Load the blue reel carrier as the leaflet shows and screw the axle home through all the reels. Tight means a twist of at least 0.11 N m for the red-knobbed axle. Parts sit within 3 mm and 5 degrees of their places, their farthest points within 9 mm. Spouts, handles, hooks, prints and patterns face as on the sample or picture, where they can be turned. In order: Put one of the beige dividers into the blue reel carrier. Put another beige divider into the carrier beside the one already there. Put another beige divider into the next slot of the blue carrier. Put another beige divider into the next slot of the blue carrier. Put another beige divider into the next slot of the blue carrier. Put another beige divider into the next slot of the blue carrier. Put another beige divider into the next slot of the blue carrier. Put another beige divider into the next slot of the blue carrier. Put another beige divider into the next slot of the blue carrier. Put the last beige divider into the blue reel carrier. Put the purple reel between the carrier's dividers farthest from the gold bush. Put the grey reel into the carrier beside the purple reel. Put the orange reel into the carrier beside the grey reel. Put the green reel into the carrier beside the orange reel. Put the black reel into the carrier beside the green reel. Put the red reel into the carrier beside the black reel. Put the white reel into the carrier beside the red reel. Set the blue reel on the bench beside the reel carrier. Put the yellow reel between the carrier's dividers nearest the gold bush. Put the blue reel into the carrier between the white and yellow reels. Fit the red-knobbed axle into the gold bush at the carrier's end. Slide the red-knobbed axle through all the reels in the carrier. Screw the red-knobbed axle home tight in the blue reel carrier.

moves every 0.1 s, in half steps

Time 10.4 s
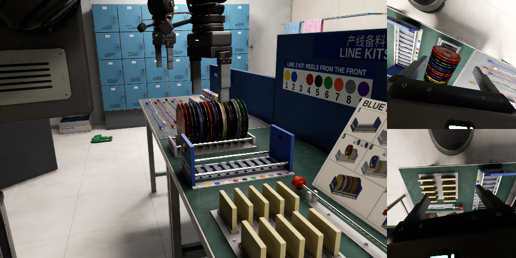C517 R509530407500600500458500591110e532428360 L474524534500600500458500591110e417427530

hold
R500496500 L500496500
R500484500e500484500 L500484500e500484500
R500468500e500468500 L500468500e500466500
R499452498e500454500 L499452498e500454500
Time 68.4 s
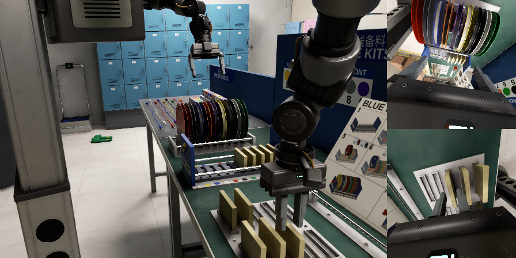C517 R545591376500600500403500475025e544473334 L516534549512587452597500525110e449453594

R501534502
R501518502
hold
hold
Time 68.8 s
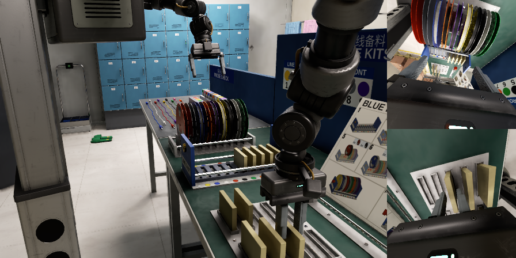C517 R546594377500600500403500475025e545476336 L516534549512587452597500525110e449453594

R497500500498500501475
hold
hold
hold
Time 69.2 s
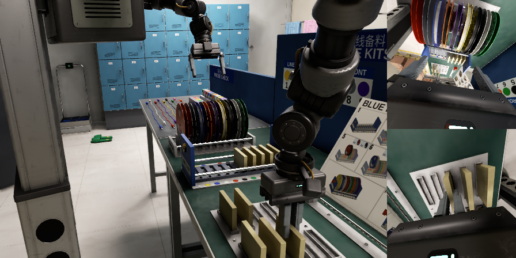C517 R545594377500600500403500475010e545476336 L516534549512587452597500525110e449453594

hold
hold
R500492500
R501462504
R499432514
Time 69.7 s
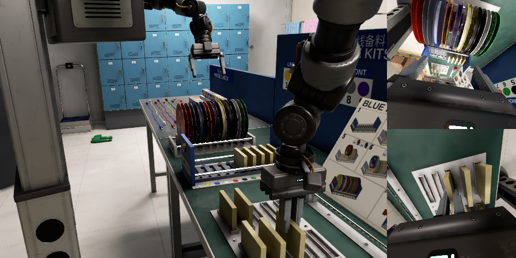C517 R545591377500600500403500475010e545475335 L516534549512587452597500525110e449453594

R492426546
R487440580
R484462607500500500500e557502581
R484478617
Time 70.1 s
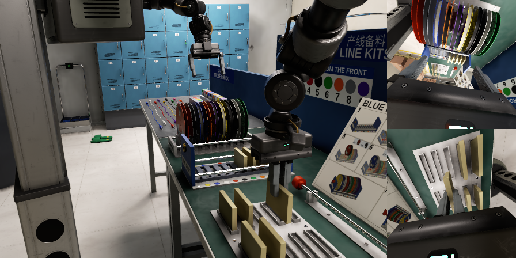C517 R543579393500600500403500475010e550472342 L516534549512587452597500525110e449453594

R484486619
R483488618
R480486618
R479486616e536506630
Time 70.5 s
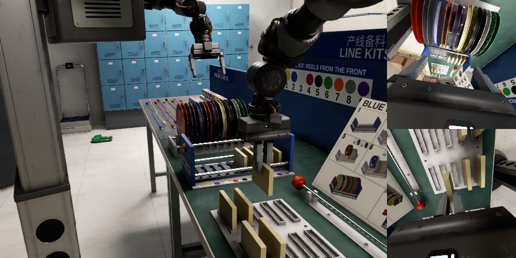C517 R539576417500600500403500475010e561475366 L516534549512587452597500525110e449453594

R480486618e529500634
R483486618
R484488617
R483486618
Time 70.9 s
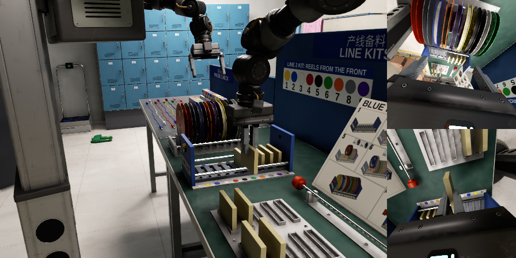C517 R536574441500600500403500475010e564476392 L516534549512587452597500525110e449453594

R482486616
R482486616
R480488615e479494611
R480494615e472496609
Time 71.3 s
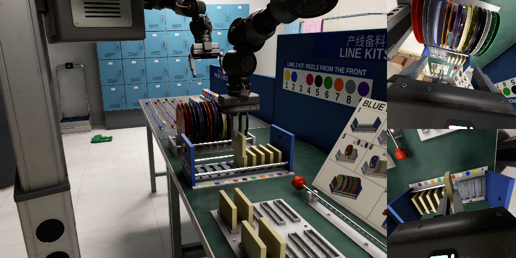C517 R532571464500600500403500475010e562476415 L516534549512587452597500525110e449453594

R484524601e466516593
R488556581e462540572
R494576545e467552542
R500574516
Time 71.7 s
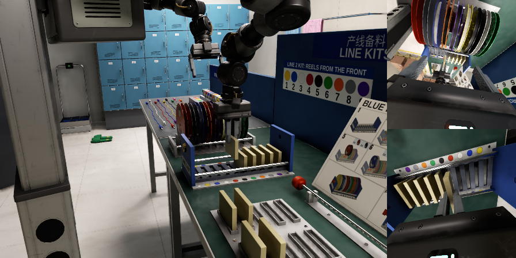C517 R530582478500600499403500475010e554481431 L516534550512587452597500525110e449453594

R502550499
hold
R500502497
hold
